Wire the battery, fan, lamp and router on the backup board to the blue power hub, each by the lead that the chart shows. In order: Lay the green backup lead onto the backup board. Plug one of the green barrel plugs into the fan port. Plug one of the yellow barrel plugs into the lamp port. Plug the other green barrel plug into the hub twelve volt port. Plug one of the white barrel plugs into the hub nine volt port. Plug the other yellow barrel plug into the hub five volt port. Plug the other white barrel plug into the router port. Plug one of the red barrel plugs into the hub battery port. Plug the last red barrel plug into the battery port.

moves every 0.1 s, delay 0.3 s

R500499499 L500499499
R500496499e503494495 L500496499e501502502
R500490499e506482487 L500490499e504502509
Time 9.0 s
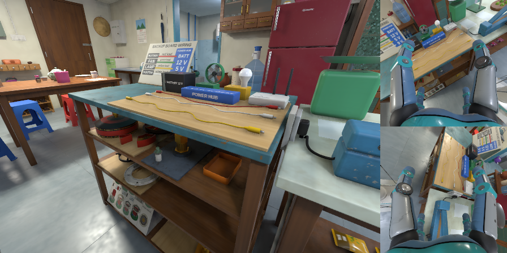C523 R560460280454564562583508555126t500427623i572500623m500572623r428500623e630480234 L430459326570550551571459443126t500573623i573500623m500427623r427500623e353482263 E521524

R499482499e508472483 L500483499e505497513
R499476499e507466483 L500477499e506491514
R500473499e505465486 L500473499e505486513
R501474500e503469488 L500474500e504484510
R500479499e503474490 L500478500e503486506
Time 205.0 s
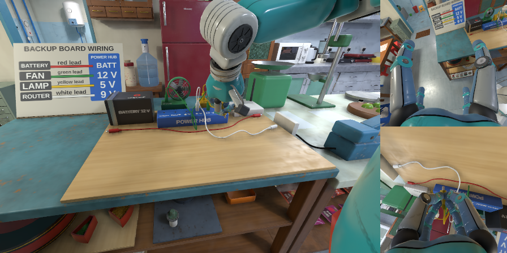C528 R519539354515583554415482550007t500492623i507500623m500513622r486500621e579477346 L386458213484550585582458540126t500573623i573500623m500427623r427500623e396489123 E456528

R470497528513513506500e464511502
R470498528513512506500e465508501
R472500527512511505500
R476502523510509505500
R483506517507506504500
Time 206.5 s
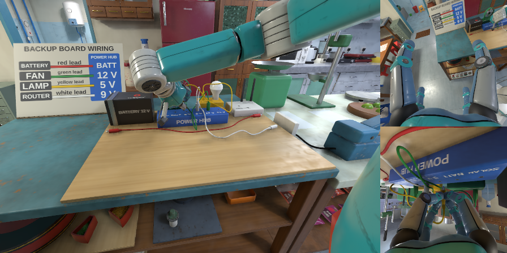C528 R491544380528559576446445563007t500492623i507500623m500513622r486500621e546494346 L386459213484550585582458540126t500573623i573500623m500427623r427500623e396490123 E456528

R502499500500500501500
R504499500501500502500
R507501501501500503500
R507502501501500504500
R505503501501499504500
R503505501
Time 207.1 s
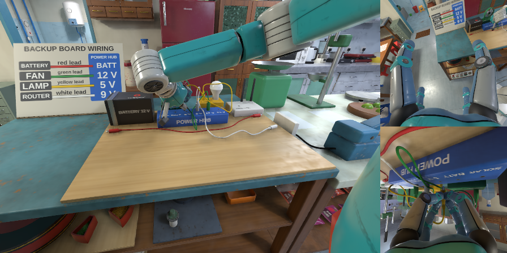C528 R492544381527559576447443563007t500492623i507500623m500513622r486500621e547494346 L386459213484550585582458540126t500573623i573500623m500427623r427500623e396490123 E456528

R502505500
R501505499
R501503500
R501503500
hold
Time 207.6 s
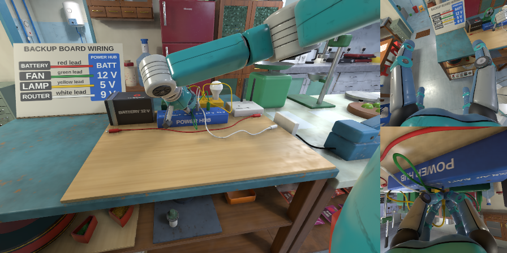C528 R493547381524559577449440562007t500492623i507500623m500513622r486500621e550495346 L386459213484550585582458540126t500573623i573500623m500427623r427500623e396490123 E456528

hold
hold
R501505500
R501509500500500501500
R501511500
R501512500i498500499
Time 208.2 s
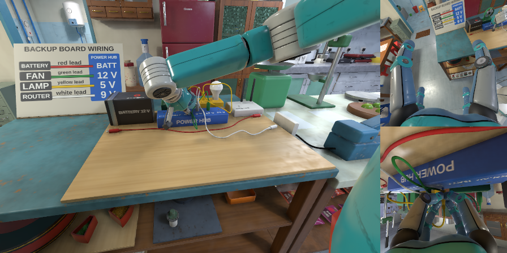C528 R493548381524559577449440562007t500492623i507500623m500513621r486500621e550495346 L386459213484550585582458540126t500573623i573500623m500427623r427500623e396490123 E456528

R502512500i497500499
hold
Rt500504499i496500498
Rt500506498i494500497
R501504500t500508497i492500496
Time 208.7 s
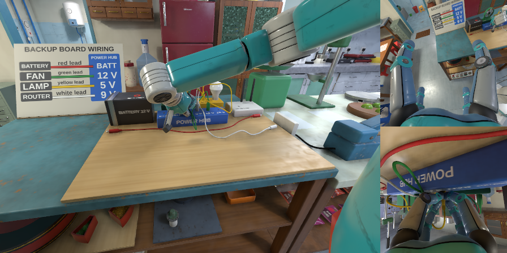C528 R493550382524558578450438561007t500492623i507500623m500513621r486500621e550497346 L386459213484550585582458540126t500573623i573500623m500427623r427500623e396490124 E456528

R501501500t500502499i498500499
R501499500t500504498
R501497500t500505496
Rt500507495
Rt500508494
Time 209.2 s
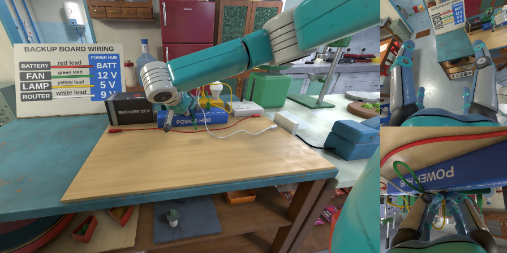C528 R493550381524559578450439561006t500493624i507500623m500513621r486500621e550497346 L386459213484550585582458540126t500573623i573500623m500427623r427500623e396490123 E456528

Rt500509495
Rt500504499
Rt500501500i498500499m500474480r527500479
Rt500501500i499500500m500490495r510500495
R500497500t500500499i501500500m500501500r499500500
Rt500498499i502500500m500502500r498500500
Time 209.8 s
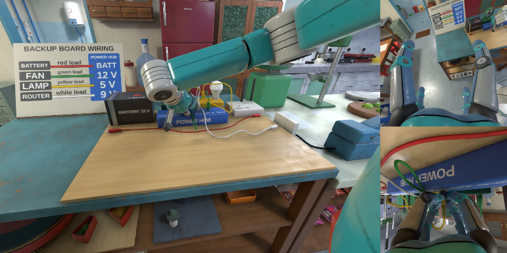C528 R494550381524559577450440562006t500494622i508500623m500513621r486500621e550496346 L386458213484550585582458540126t500573623i573500623m500427623r427500623e396490123 E456528

Rt500497499i504500500m500503500r497500500
Rt500496500i505500500m500504500r497500500
Rt500487501i514500500m500513501r488500501
R501499499t500487501m500516501r485500501
Rt500489501m500510501r489500501
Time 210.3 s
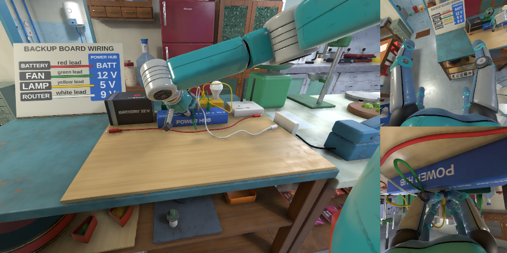C528 R493549381524559577450440562011t500491622i510500623m500516622r483500622e550496346 L386458213484550585582458540126t500573623i573500623m500427623r427500623e396490123 E456528

Rm500502500r498500500
Rt500496501i503500500m500495500r504500500
Rt500495501i503500500m500495500r506500500
R500499499t500495501r504500500
R500498497t500494501e498497501
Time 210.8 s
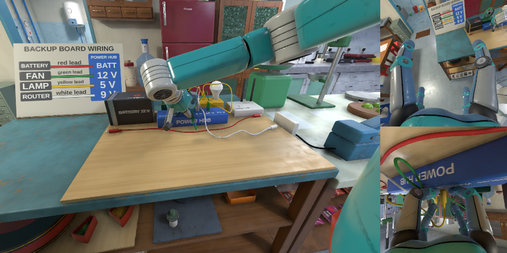C528 R493549381524559577450439562035t500479622i522500623m500528623r471500623e550496346 L386459213484550585582458540126t500573623i573500623m500427623r427500623e396490123 E456528

R499498495
R498498493t500495501
R497497490i499500500
R495495486
R494493482t500498501
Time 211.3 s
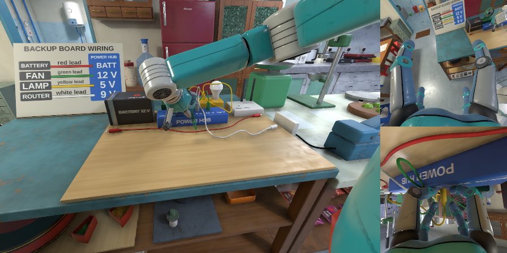C528 R493548380524559577450440562034t500476623i524500623m500524623r476500623e550495346 L386458213484550585582458540126t500573623i573500623m500427623r427500623e396490123 E456528

R493491479t500501500
R493490478t500503500
R494492482
R496495488
R498497494
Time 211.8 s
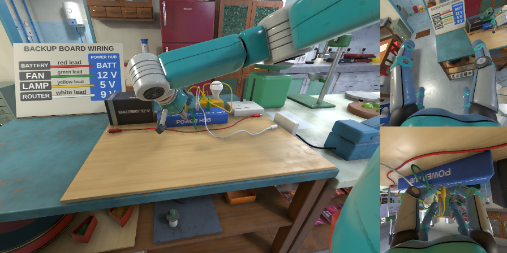C528 R490545371524559577450440562037t500474624i523500623m500524623r476500623e547496345 L386458213484550585582458540126t500573623i573500623m500427623r427500623e396489123 E456528

hold
hold
hold
R503499500499499500500
R505499500498496501500
R510498500496492501500
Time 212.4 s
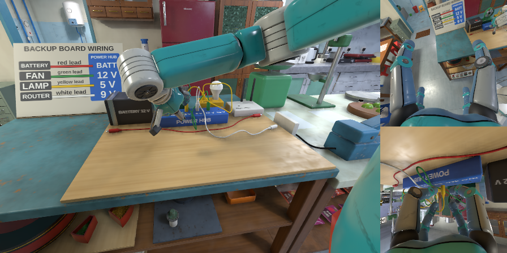C528 R488544367524559577450440562034t500476623i523500623m500524623r476500623e544497345 L386458213484550585582458540126t500573623i573500623m500427623r427500623e396489123 E456528

R514498500494489501500
R518498500492487501500e535483505
R520498501491485501500
R520499501491484501500
R520499501491484501500
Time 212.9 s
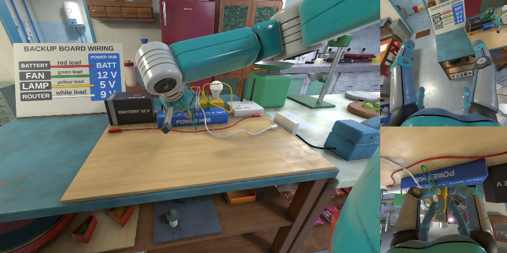C528 R493544367513565575442443559034t500476623i523500623m500524623r476500623e553494346 L386458213484550585582458540126t500573623i573500623m500427623r427500623e396490123 E456528

R520499501491484500500
R521499501491483499500
R520499501491483498500
R520499502491484498500
R520499502491484497500
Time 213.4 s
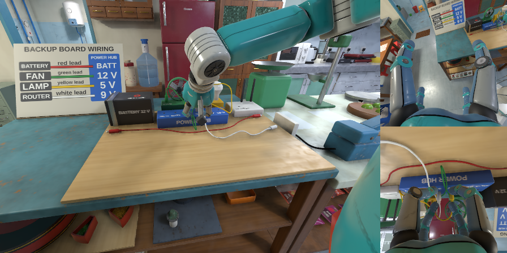C528 R503545367491577563426452548034t500476623i523500623m500524623r476500623e575484346 L386459213484550585582458540126t500573623i573500623m500427623r427500623e396490123 E456528

R520499502491484497500
R520500501491484496500
R520500501492484496500
R519499502492484495500
R520500502492484495500
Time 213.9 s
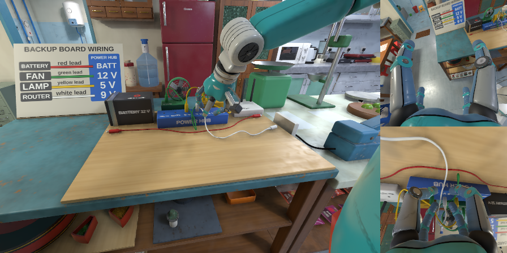C528 R514545368478587545412463530034t500476623i523500623m500524623r476500623e591470341 L386459213484550585582458540126t500573623i573500623m500427623r427500623e396490123 E456528

R519500501493483494500
R519501501493483494500
R519501502493484493500
R519501502494484493500
R519500501495483492500
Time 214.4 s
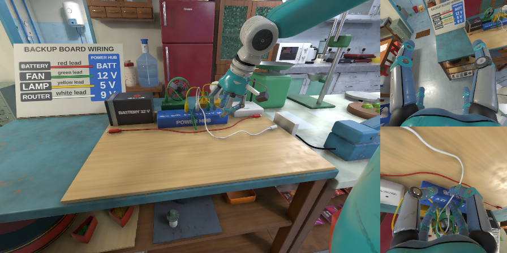C528 R524546368477594524403475505034t500476623i523500623m500524623r476500623e598462336 L386459213484550585582458540126t500573623i573500623m500427623r427500623e396490123 E456528

R519501500495483492500
R518501501495484492500
R519502501496484492500
R518502501496483491500
R519502501497483491500
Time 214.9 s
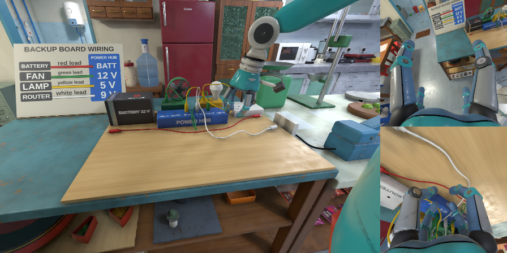C528 R534547368485599507403487477034t500476623i523500623m500524623r476500623e600460334 L386459213484550585582458540126t500573623i573500623m500427623r427500623e396490123 E456528

R518501501498484491500
R519502500498484491500
R518502500498484491500
R518502500499484490500
R518502500500484490500
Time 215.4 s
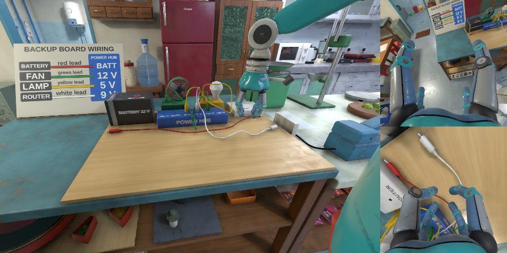C528 R545549369500600499414500449034t500476623i523500623m500524623r476500623e599461335 L386459213484550585582458540126t500573623i573500623m500427623r427500623e396490123 E456528

R518502500500484491500
R519503500501484491500
R519503500501484491500
R519503500502484491500
R519503500502484491500
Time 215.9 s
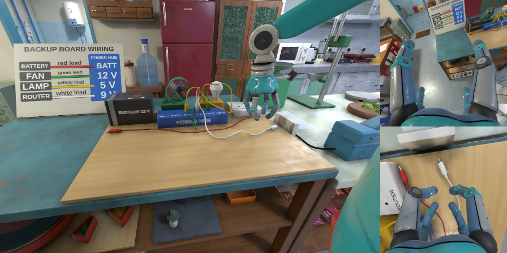C528 R555550369518598501435513425034t500476623i523500623m500524623r476500623e599461335 L386459213484550585582458540126t500573623i573500623m500427623r427500623e396490123 E456528

R516502499502485492500
R513502500503488493500
R510501500502491495500
R507500500501495497500
R503500499501498499500
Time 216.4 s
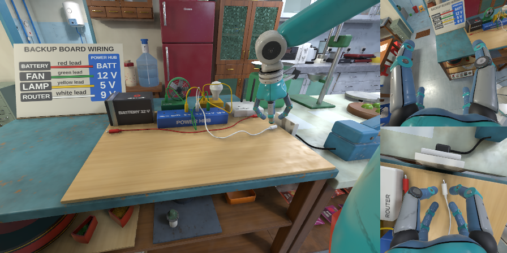C528 R565552369532594512462524411034t500476623i523500623m500524623r476500623e601461334 L386459213484550585582458540126t500573623i573500623m500427623r427500623e396490123 E456528

R501499499
hold
R500499500500500500500
hold
R500502500500499500500
R500505500500498500500
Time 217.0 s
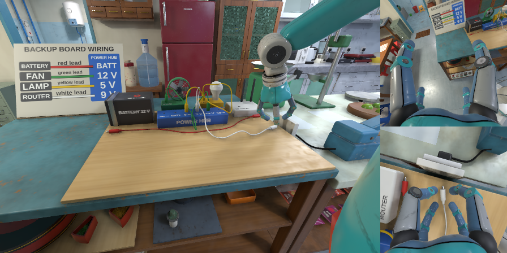C528 R568553369534593516469527409034t500476623i523500623m500524623r476500623e601460333 L386459213484550585582458540126t500573623i573500623m500427623r427500623e396490123 E456528

R501510501500498499500
R501513501500498499500
R500512500
R501509500
R501506499
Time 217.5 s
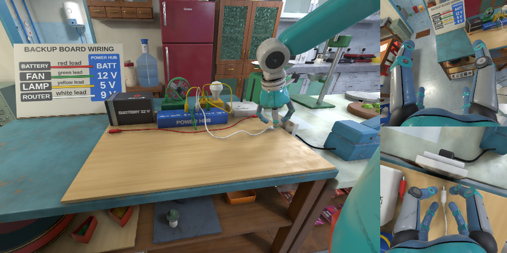C528 R568557370535592517472527408034t500476623i523500623m500524623r476500623e601462334 L386459213484550585582458540126t500573623i573500623m500427623r427500623e396490123 E456528

R500503499e497499502
hold
Rm500501501
hold
Rm500502501
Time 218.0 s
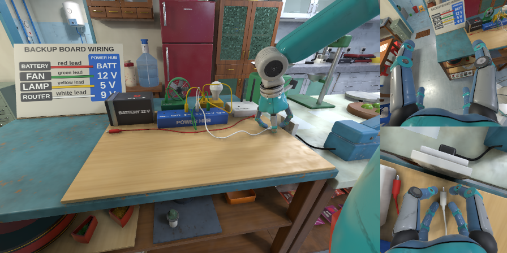C528 R568560370534592517473527408033t500476623i523500623m500523622r477500623e599464335 L386459213484550585582458540126t500573623i573500623m500427623r427500623e396490123 E456528

Rt500505500i496500500m500498501r502500501
R501501500t500513500i489500500m500489501r510500501
R501502500i488500500r511500500
Rt500507500i489500500m500489500r511500500
Rt500505500i494500500m500500499r499500500
Rt500506497i493500496m500490495r509500496
Rt500516490i480500486m500475484r524500485
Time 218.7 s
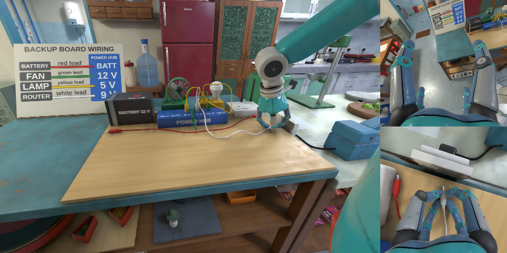C528 R567561370534592517473527408015t500487624i515500623m500515624r484500624e599464336 L386459213484550585582458540126t500573623i573500623m500427623r427500623e396490123 E456528

Rt500520486i473500479m500469479r531500479
Ri474500480m500471480r529500480
Rt500516489i477500483m500471480r529500479
Rt500510493i486500490m500476484r524500484
Rt500509495i488500492m500478486r521500487
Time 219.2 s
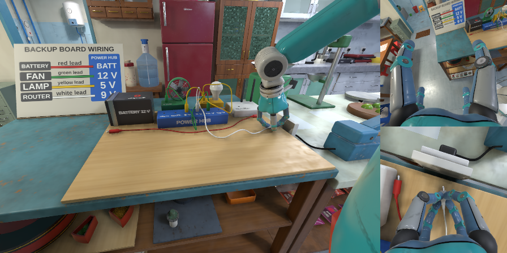C528 R568560370535592518473528408005t500494620i506500619m500513623r486500623e599464336 L386459213484550585582458540126t500573623i573500623m500427623r427500623e396490124 E456528

Rt500510494i487500491m500477485r523500485
hold
R502503500t500505497i492500496m500483490r517500490
Rt500495501i503500501m500495496r506500496
Rt500489503i512500504m500504500r497500500
Rt500489503i512500504m500505500r496500500
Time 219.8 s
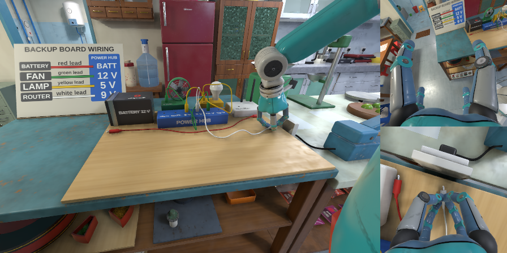C528 R567560370535592518473528408005t500494620i505500618m500513623r486500623e599464336 L386459213484550585582458540126t500573623i573500623m500427623r427500623e396490123 E456528

R502503500i512500505m500505501
Rm500504501r498500501
R501501499i502500501m500504501r497500501
hold
Rt500504500i494500499m500503501
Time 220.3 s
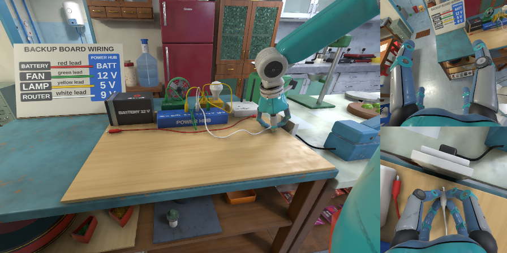C528 R568561370534592517473527408019t500483623i516500622m500516622r483500622e599465336 L386459213484550585582458540126t500573623i573500623m500427623r427500623e396490123 E456528

Rt500505500r498500501
Rt500505500i494500500m500502501
Rt500505500i495500500
Rt500504498i493500497m500495498r505500498
Rt500515490i478500485m500479488r521500488
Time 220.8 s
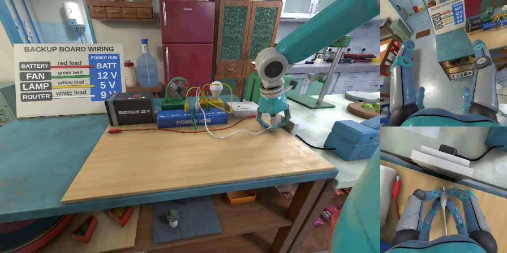C528 R568561370534592517473527408018t500485623i515500623m500517622r483500622e599464335 L386459213484550585582458540126t500573623i573500623m500427623r427500623e396490123 E456528

Rt500524482i466500470m500467475r533500475
Rt500526479i463500464m500465471r535500470
Rt500524481i464500466m500467473r533500473
hold
Rr533500473
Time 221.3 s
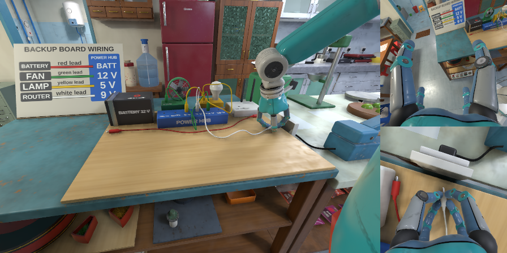C528 R568561370535592517473528408010t500490621i511500623m500514621r486500621e599465335 L386459213484550585582458540126t500573623i573500623m500427623r427500623e396490123 E456528

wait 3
Rt500507501i492500500
Rt500508501
hold
Rt500508498i490500497
Rt500509498i489500496
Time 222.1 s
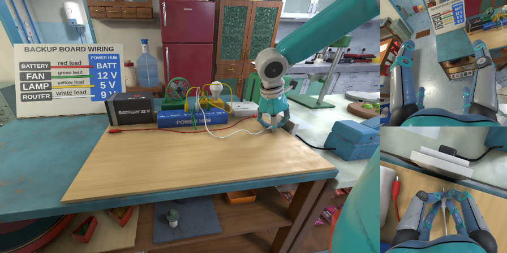C528 R568561370535592517473528408009t500490622i511500623m500513620r486500620e599465336 L386459213484550585582458540126t500573623i573500623m500427623r427500623e396490123 E456528

hold
hold
hold
hold
Rt500504499i495500498m500481489r519500489
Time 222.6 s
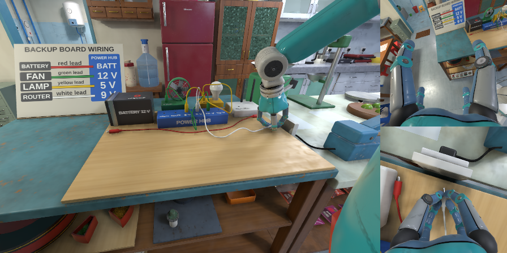C528 R568560371535592518473528408009t500491626i511500626m500513621r487500621e599464336 L386459213484550585582458540126t500573623i573500623m500427623r427500623e396490124 E456528

Rt500500499i499500500m500499500r501500500
Rt500498500i502500500m500501500r499500500
Rt500497500i503500500m500503500r497500500
Rt500496500i504500500m500504500r496500500
Rt500489498i511500498m500509500r491500500
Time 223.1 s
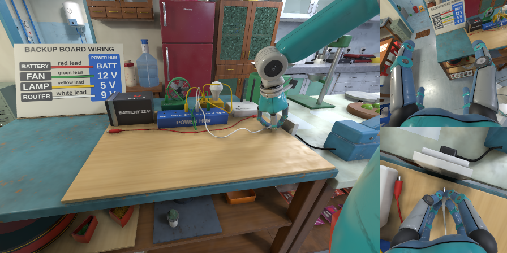C528 R568560371535592518473528408010t500491627i511500626m500514622r486500622e599464336 L386459213484550585582458540126t500573623i573500623m500427623r427500623e396490124 E456528

Rt500484498i513500498m500516501r484500501
Rt500487496i512500497m500515501r484500501
Rt500496498i504500498m500516502r485500502
Rt500503499i499500500m500515503r486500503
Rm500514503r487500503
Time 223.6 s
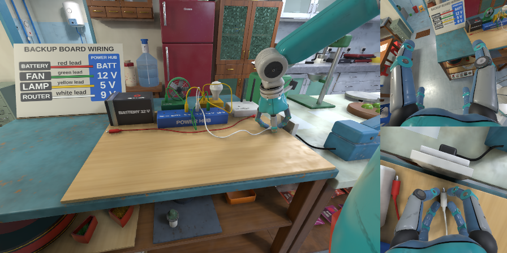C528 R568561370535592517473528408030t500478625i520500624m500521620r479500621e599465335 L386459213484550585582458540126t500573623i573500623m500427623r427500623e396490123 E456528

Rt500503500i497500500m500514503r487500503
Ri498500500m500514504
Rm500514504r487500504
Rt500501500m500514504
hold
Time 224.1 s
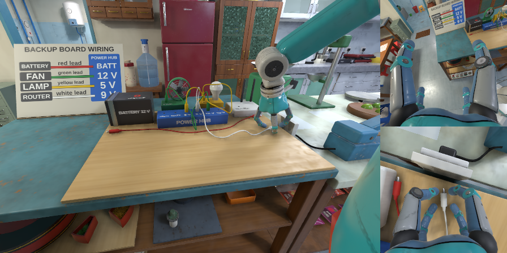C528 R568560370535592517472528408036t500479623i521500623m500528621r472500621e599464335 L386459213484550585582458540126t500573623i573500623m500427623r427500623e396490124 E456528

Rm500514504
hold
Rm500514504r488500504
Rm500515503r488500503
Rm500515503
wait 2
Rm500516503
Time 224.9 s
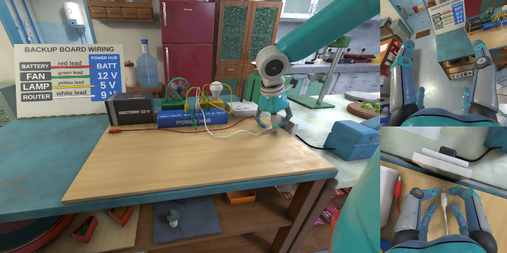C528 R568560371534592517472528408036t500480623i520500623m500529623r470500623e599464335 L386459213484550585582458540126t500573623i573500623m500427623r427500623e396490124 E456528

hold
hold
hold
Rm500517503
hold
hold
hold
Rm500518502
hold
hold
hold
hold
hold
Rm500518503
hold
hold
hold
Rr488500502
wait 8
R499506498
R497506497m500518503
Rr489500502
R497506497
R497506497
hold
hold
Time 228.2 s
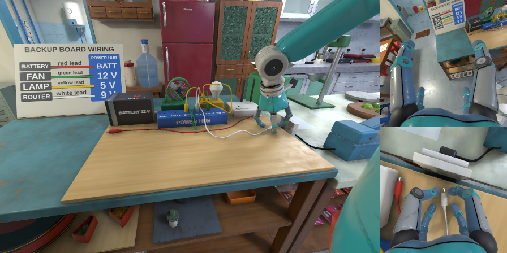C528 R568560371535592518472528408037t500480623i520500623m500530623r469500623e599464336 L386459213484550585582458540126t500573623i573500623m500427623r427500623e396490124 E456528

Rr490500502
Rt500501501i498500500m500512503r494500502
Rt500509501i490500500m500493502r508500501
Rt500511500i489500500m500489500r512500500
Rt500506500i494500500m500487500r513500500
Rt500504499i495500499m500487499r513500499
Rt500502499i496500498r509500499
Rt500508496i489500495m500495497r504500497
hold
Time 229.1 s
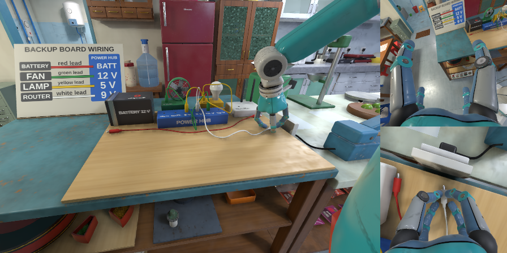C528 R567560370534592517473527408018t500489624i512500624m500520623r480500623e599464336 L386459213484550585582458540126t500573623i573500623m500427623r427500623e396490123 E456528

Rt500509496i488500494m500496496r504500496
Rt500507497i490500495
hold
hold
hold
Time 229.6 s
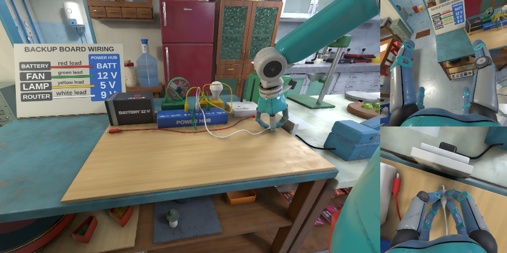C528 R567561370534592517473528408014t500489623i512500624m500516622r484500622e599465336 L386459213484550585582458540126t500573623i573500623m500427623r427500623e396490123 E456528

hold
hold
R501501500
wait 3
Rt500510497i490500497m500492500r508500500
Rt500516495i490500498
R502501499t500515496m500492500r508500500
Rt500518493m500492500r508500500
Rt500521489m500492500r508500500
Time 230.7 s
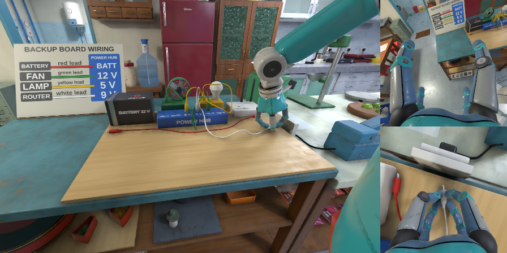C528 R567561370535592517473528408014t500489624i512500624m500516623r485500622e599465336 L386459213484550585582458540126t500573623i573500623m500427623r427500623e396490123 E456528

R502503499t500523485m500491499
hold
hold
hold
Rt500483510r499500499
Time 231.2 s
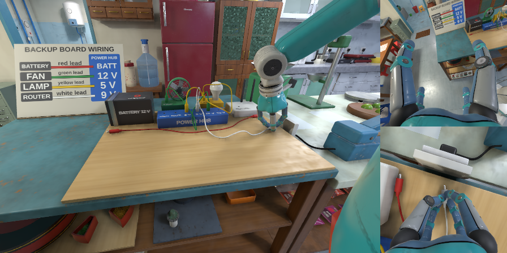C528 R567560370535592518473528408003t500501621i510500625m500518628r489500625e599464336 L386459213484550585582458540126t500573623i573500623m500427623r427500623e396490124 E456528

Rr495500499
Rt500486507r493500500
Rt500495502i495500498m500494498r496500500
Rt500501500i498500499m500499499r501500500
Ri501500500m500503501r503500500
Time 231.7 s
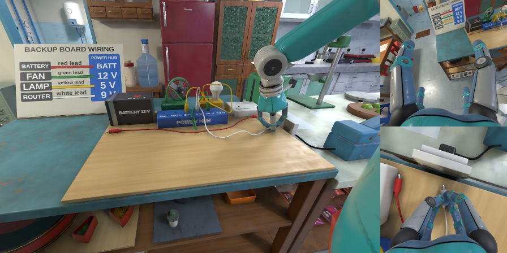C528 R567560370535592517472528408000t500504617i509500625m500516627r487500625e599464336 L386459213484550585582458540126t500573623i573500623m500427623r427500623e396490124 E456528

Rt500499500i503500500m500505501r502500500
Rt500496500i504500500m500506501r499500500
Rt500495501i505500500m500508501r498500500
Rt500480504i510500499m500512498r492500498
Rt500469505i515500499m500519497r484500497
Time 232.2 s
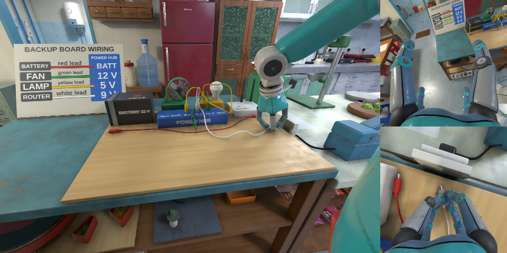C528 R567560370534592517473528408000t500504616i510500625m500515626r484500625e599464336 L386459213484550585582458540126t500573623i573500623m500427623r427500623e396490124 E456528

Rt500470505i511500499m500519497r483500497
Rt500464505i506500499m500509499r493500499
Rt500464501m500501501r500500501
Rt500475500m500500502r500500502
Rt500496499m500499502r501500502
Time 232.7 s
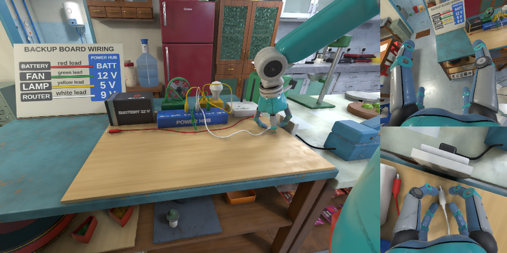C528 R567561370534592517472527408039t500474621i523500623m500526621r473500621e599464336 L386459213484550585582458540126t500573623i573500623m500427623r427500623e396490123 E456528

Rt500513500m500498501r502500501
Rt500515500m500499501r502500501
Rt500512500
Rt500512500
Rt500512500
